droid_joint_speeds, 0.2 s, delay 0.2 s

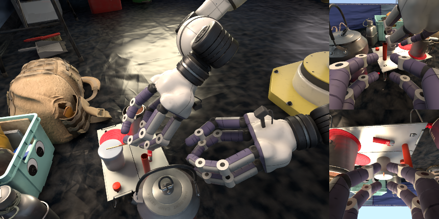R joints 69 20 -56 100 6 -94 -23, 957 -188 197, 67 -20 -72, 28 96 -1, 13, tips 29 -20 235, 29 19 234, -29 20 234, -29 -20 235. L joints 25 -9 -18 111 17 -48 65, 849 -30 184, 77 -54 -34, -57 -82 0, 30, tips 29 28 235, 29 -28 234, -29 -28 234, -29 28 234. Torso joints 37. Camera 1086 210 652, -38 -64 -66, -83 55 -6

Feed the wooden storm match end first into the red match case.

[-0.04, 0.00, -0.02, -0.05, -0.03, 0.07, 0.02, 0.94, 0.000, 0.000, 0.000, 0.000, 0.000, 0.000, 0.000, 0.000, 0.000, 0.000, 0.000, 0.000, 0.00, 0.00, 0.00, 0.00, 0.00, 0.00, 0.00, 0.85, 0.000, 0.000, 0.000, 0.000, 0.000, 0.000, 0.000, 0.000, 0.000, 0.000, 0.000, 0.000, 0.000]
